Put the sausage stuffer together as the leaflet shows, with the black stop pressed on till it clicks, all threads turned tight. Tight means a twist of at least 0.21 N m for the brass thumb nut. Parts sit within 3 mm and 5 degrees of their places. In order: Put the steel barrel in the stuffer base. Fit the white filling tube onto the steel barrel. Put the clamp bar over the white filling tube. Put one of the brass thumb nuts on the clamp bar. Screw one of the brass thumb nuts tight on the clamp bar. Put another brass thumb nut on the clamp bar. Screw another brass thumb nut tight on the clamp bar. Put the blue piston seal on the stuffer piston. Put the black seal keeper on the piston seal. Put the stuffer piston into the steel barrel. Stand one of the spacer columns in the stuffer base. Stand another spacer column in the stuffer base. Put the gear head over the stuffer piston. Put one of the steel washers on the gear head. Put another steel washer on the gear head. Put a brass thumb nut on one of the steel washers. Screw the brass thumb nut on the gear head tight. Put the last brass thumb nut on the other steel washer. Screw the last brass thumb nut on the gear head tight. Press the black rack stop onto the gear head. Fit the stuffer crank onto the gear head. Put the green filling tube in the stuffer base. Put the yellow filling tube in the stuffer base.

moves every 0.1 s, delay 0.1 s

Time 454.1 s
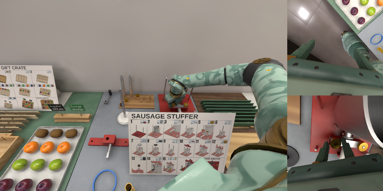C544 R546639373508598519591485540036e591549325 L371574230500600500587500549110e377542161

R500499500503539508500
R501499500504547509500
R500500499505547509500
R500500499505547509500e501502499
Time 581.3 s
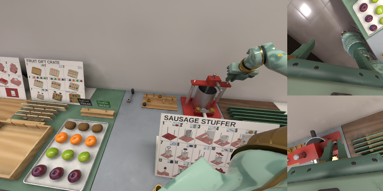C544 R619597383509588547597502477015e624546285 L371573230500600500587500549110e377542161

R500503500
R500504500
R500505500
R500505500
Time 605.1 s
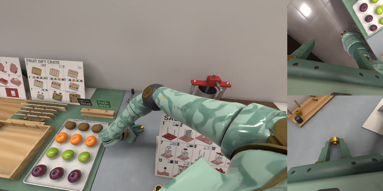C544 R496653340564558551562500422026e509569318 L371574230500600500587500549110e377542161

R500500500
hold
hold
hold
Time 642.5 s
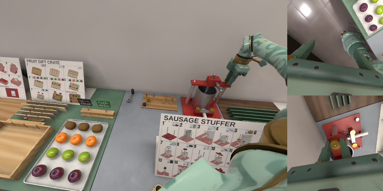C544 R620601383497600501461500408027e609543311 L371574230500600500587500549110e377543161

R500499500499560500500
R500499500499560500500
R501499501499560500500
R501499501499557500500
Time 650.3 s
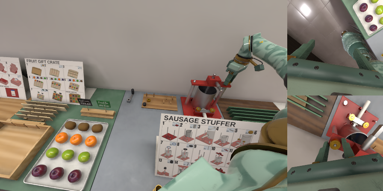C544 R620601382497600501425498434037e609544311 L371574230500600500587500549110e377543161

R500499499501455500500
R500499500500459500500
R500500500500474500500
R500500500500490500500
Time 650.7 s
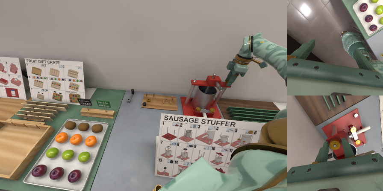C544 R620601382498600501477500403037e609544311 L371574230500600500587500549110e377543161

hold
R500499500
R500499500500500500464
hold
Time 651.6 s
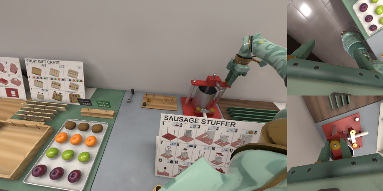C544 R620601382498600501479500402028e609544311 L371574230500600500587500549110e377543161

R500500500500519500500
R500500499500519500500
R500500499500519500500
R500500500499520500500
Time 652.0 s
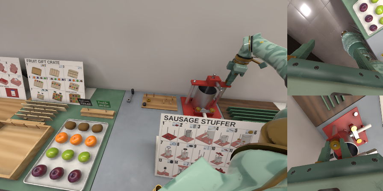C544 R620601382498600501454500411027e609544310 L371574230500600500587500549110e377543161

R500500500499520500500
R500500500500500500500
hold
hold
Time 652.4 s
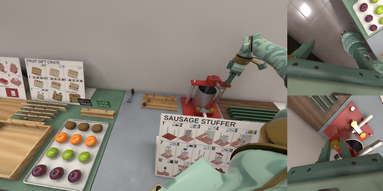C544 R620601382498600501444499417026e609544311 L371574230500600500587500549110e377543161

hold
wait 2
R500500500500502500500
R500500500500505500500
R500500500500507500500
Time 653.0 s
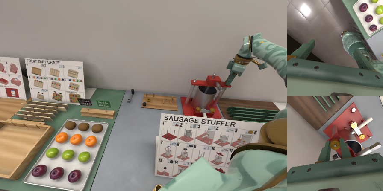C544 R620601382498600501443500418026e609544311 L371574230500600500587500549110e377543161

R500500500500508500500
R500500500500506500500
R500500500500505500500
R500500500500504500500
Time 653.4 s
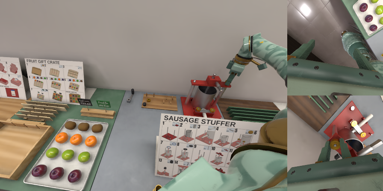C544 R620601382498600501437500422026e609544310 L371574230500600500587500549110e377543161

R500500500500504500500
R500500500500504500500
R500500500500504500500
R501500500499504500500
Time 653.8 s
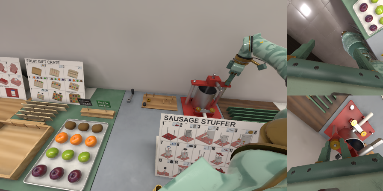C544 R620601382498600502434500424026e609544310 L371574230500600500587500549110e377543161

R501500500499504500500
R500500500500504500500
R500500500500504500500
R500500500500504500500
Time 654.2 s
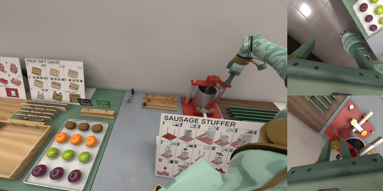C544 R620601382498600501432499427026e609544310 L371574230500600500587500549110e377543161

R500500500500504500500
R500500500500500500500
hold
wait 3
R500500500500499500511
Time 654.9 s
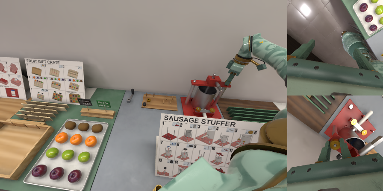C544 R620601382498600501431499427026e609544310 L371574230500600500587500549110e377543161

hold
hold
hold
R500498499
R500492500
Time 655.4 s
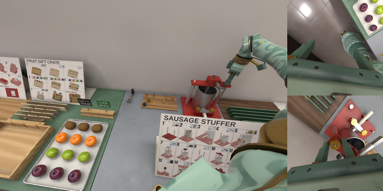C544 R619601382498600501432499427037e609544310 L371574230500600500587500549110e377543161

R499484500
R493474500500497500500
R484467500499492499506
R468466501498484497500
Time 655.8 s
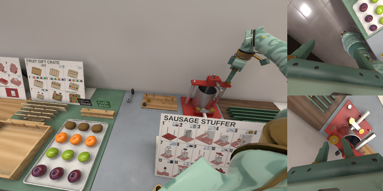C544 R616591382498600501436500423043e609542310 L371574230500600500587500549110e377543161

R453471502498476495500
R445479503497470494500
R442488504497466493500
R441500505498463493500
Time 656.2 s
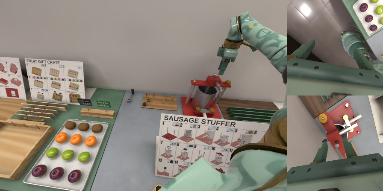C544 R595582383508600499472501404043e605541315 L371574230500600500587500549110e377542161

R441509506499461492500
R444518507501461492500
R446525507502461492500
R449531507502462493500
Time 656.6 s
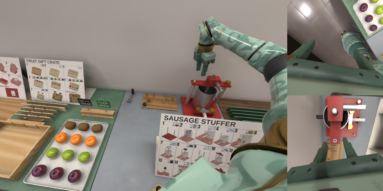C544 R571588386519598508529502404043e598544321 L371574230500600500587500549110e377542161

R451534508503463494500
R452537508505464494500
R452539508506464495500
R452541508506466496500
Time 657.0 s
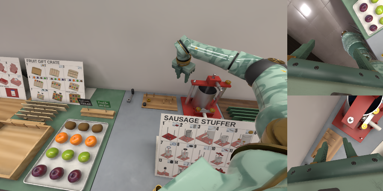C544 R551604390520595525574502432043e590551325 L371574230500600500587500549110e377543161

R453541507506467497500
R453541508506468497500
R453541508507469498500
R451541508507471499500
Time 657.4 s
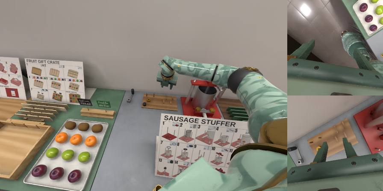C544 R530621393510591540596501473043e581561327 L371574230500600500587500549110e377543161

R452538508506473500500
R456533508505477500500
R464526507504481501500
R475518505503487501500
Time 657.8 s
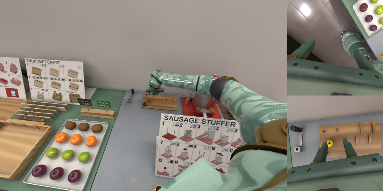C544 R512635396495588547600501507043e570569328 L371574230500600500587500549110e377542161

R485510504503493501500
R494504502
R499501501501499500500
R501500500
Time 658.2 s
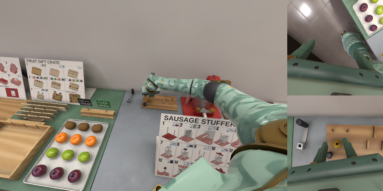C544 R507638398492587549599501514043e567571328 L371574230500600500587500549110e377543161

hold
R501501500
R501507499499500501500
R500514498498500501500
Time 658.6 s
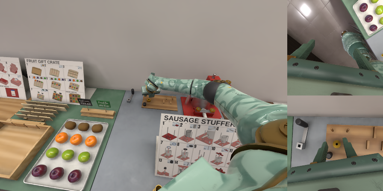C544 R508639398491587549599502514043e567572328 L371574230500600500587500549110e377543161

R500521497498500500500
R500525497
R501523498
R501516499
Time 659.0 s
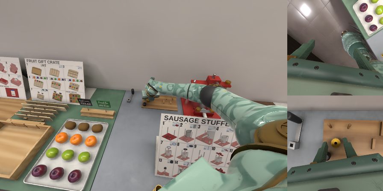C544 R507648397491588547599502514043e564576326 L371574230500600500587500549110e377543161

R501508499
hold
hold
R500500500500500500460
R500500500500500500460
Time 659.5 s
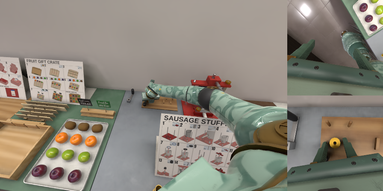C544 R508651397491588547599502514043e563577326 L371574230500600500587500549110e377543161

R500499500500499500468
hold
R500499500500500500500
hold
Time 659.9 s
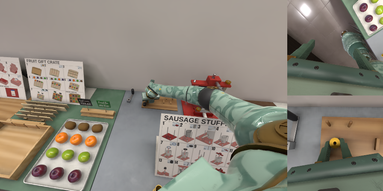C544 R507651397491588547599502515028e563577326 L371574230500600500587500549110e377543161

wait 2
R500493500
R502485499
R509475498498502500500
R520468496496505500500
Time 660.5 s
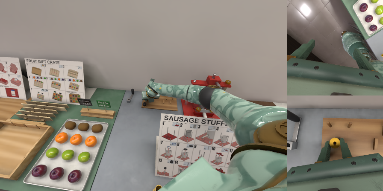C544 R508647396491588547599502515028e567574327 L371574230500600500587500549110e377543161

R533464493494508500500
R544463491493510499500
R548461490494510499500
R548459490495510500500
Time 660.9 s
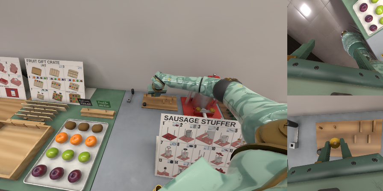C544 R523632393497591541600502503028e581564326 L371574230500600500587500549110e377543161

R547457490496510500500
R546456490497509500500
R545454491499510500500
R544453491500511499500
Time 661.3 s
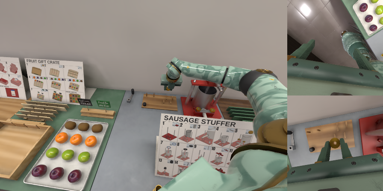C544 R542614389502593537599502490028e597553320 L371574230500600500587500549110e377543161

R544453491502513499500
R545456490504515499500
R543466488505517498500
R539475489505517497500
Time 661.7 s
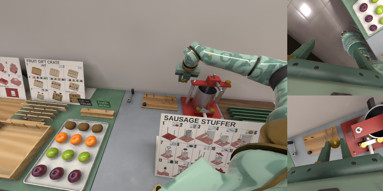C544 R560596385510591540596502471028e608545312 L371574230500600500587500549110e377543161

R529487491505514498500
R519495494504510498500
R509499497
R503500499500502499500
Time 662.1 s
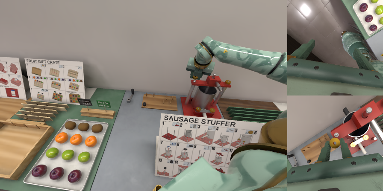C544 R571591381520588543589502455028e612542308 L371574230500600500587500549110e377543161

hold
hold
R504501506
R507504512
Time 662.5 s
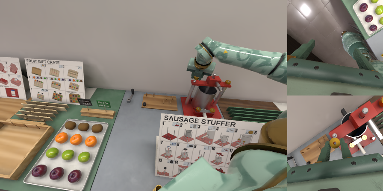C544 R571591381521588542589501454028e611543308 L371574230500600500587500549110e377543161

R507507514
R506509511
R504505506500500500500
hold
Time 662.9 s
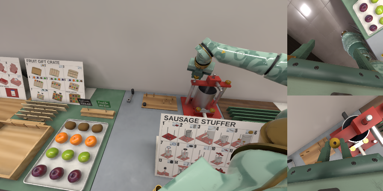C544 R574595386521588542589501454028e610544309 L371574230500600500587500549110e377543161

R500499500
hold
hold
R500501500
R500503500
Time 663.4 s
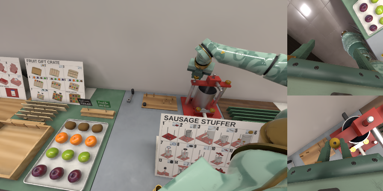C544 R574595387521588542589501454028e610544309 L371574230500600500587500549110e377543161

R500505499
R500505499
R500504500
R500504500
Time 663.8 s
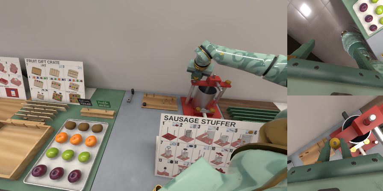C544 R574597387521588542589501454028e610544310 L371574230500600500587500549110e377543161

R500505500
R500505499
R500504499
R501504500
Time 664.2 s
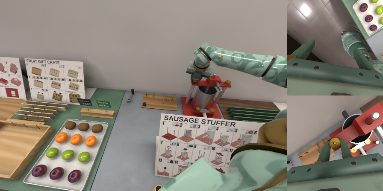C544 R574599387520588542589502454028e610545310 L371574230500600500587500549110e377543161

hold
R500500500
hold
hold
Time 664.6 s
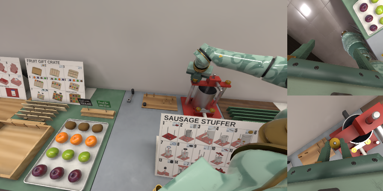C544 R574599387521588542589502454028e610545310 L371574230500600500587500549110e377543161

hold
hold
hold
R501500499500500500510
R501500499500500500508
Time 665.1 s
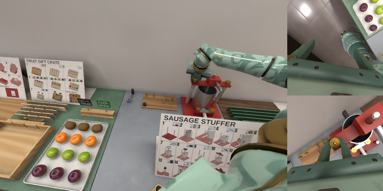C544 R574599387520588542589502454032e610545310 L371574230500600500587500549110e377543161

hold
hold
R500500500498501501500
R501500500493502504500
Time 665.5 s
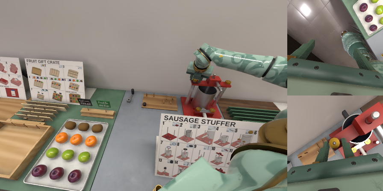C544 R574599387520589541588501453036e610545310 L371574230500600500587500549110e377543161

R501501500486505508500
R502502500478508513500
R501503499474509516500
R500502499478507514500
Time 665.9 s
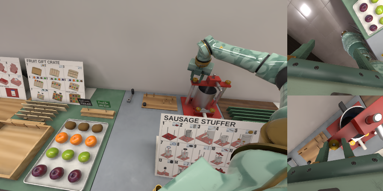C544 R575600387507599513583502445036e604547316 L371574230500600500587500549110e377543161

R499501499485505510500
hold
R500500499
hold
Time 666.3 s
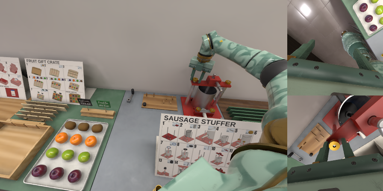C544 R574600387498600500581502441036e600547319 L371574230500600500587500549110e377543161

hold
R499500500500500500485
R498500500500504500500
R500500499500525499500
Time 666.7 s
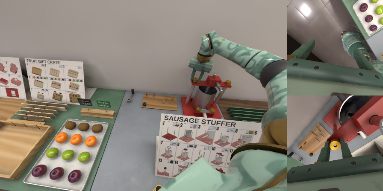C544 R574600387498600500580502439028e600547319 L371574230500600500587500549110e377542161

R500500498500547499500
R500500498500558499500
R500500498499561499490
R500500498499561499500
